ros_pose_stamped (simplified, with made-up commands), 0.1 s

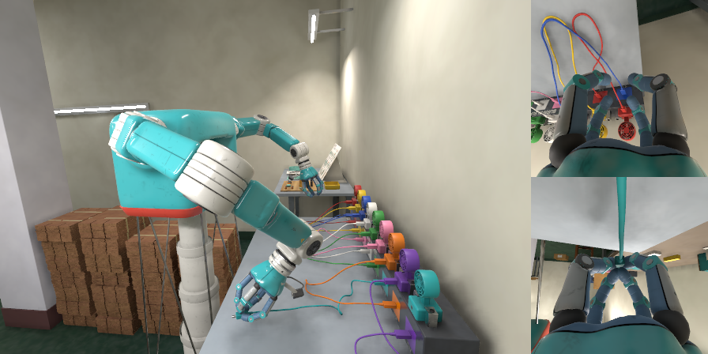R 277 -318 55, -63 -32 -71, -12 -86 50, 3, tips 0 -13 120, 13 0 121, 0 3 116, -5 0 116. L 411 426 134, 34 -6 -94, -51 82 -24, 35, tips 0 24 123, 24 0 123, 0 -24 123, -24 0 123. Base. Camera 466 -827 465, -22 96 -19, 97 22 -5
right_pose: {position: {x: 0.2765, y: -0.3177, z: 0.0553}, orientation: {x: 0.913, y: -0.140, z: -0.311, w: 0.224}}
right_gripper: {position: 0.0030}
right_thumb: {thumb_x: 0.0000, thumb_y: -0.0130, thumb_z: 0.1198}
right_index: {index_x: 0.0133, index_y: 0.0000, index_z: 0.1206}
right_middle: {middle_x: 0.0000, middle_y: 0.0034, middle_z: 0.1156}
right_ring: {ring_x: -0.0052, ring_y: 0.0000, ring_z: 0.1160}
left_pose: {position: {x: 0.4114, y: 0.4263, z: 0.1335}, orientation: {x: -0.287, y: 0.942, z: -0.082, w: 0.155}}
left_gripper: {position: 0.0347}
left_thumb: {thumb_x: 0.0000, thumb_y: 0.0244, thumb_z: 0.1235}
left_index: {index_x: 0.0240, index_y: 0.0000, index_z: 0.1230}
left_middle: {middle_x: 0.0000, middle_y: -0.0236, middle_z: 0.1228}
left_ring: {ring_x: -0.0240, ring_y: 0.0000, ring_z: 0.1228}
base: {forward: 0.0000, left: 0.0000, turn_left: 0.000}

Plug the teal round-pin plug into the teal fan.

right_pose: {position: {x: 0.2788, y: -0.3180, z: 0.0599}, orientation: {x: 0.915, y: -0.122, z: -0.307, w: 0.230}}
right_gripper: {position: 0.0000}
right_thumb: {thumb_x: 0.0000, thumb_y: 0.0169, thumb_z: 0.0940}
right_index: {index_x: -0.0273, index_y: 0.0000, index_z: 0.0766}
right_middle: {middle_x: 0.0000, middle_y: -0.0268, middle_z: 0.0819}
right_ring: {ring_x: 0.0266, ring_y: 0.0000, ring_z: 0.0814}
left_pose: {position: {x: 0.4114, y: 0.4262, z: 0.1337}, orientation: {x: -0.287, y: 0.942, z: -0.082, w: 0.155}}
left_gripper: {position: 0.0350}
left_thumb: {thumb_x: 0.0000, thumb_y: 0.0246, thumb_z: 0.1235}
left_index: {index_x: 0.0244, index_y: 0.0000, index_z: 0.1231}
left_middle: {middle_x: 0.0000, middle_y: -0.0240, middle_z: 0.1229}
left_ring: {ring_x: -0.0244, ring_y: 0.0000, ring_z: 0.1229}
base: {forward: -0.0001, left: 0.0000, turn_left: 0.000}
